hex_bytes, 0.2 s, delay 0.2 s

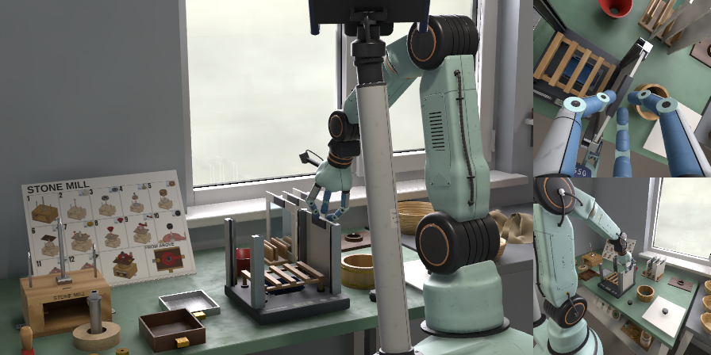R 131 454 1769, -21 91 37, 90 3 43, 19, tips 0 -19 147, 14 9 146, -14 9 146. Base. Camera 665, 0 20 98, 100 2 0

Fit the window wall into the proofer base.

95F82B7727E985E811BA5800800800800800800800800800800800800
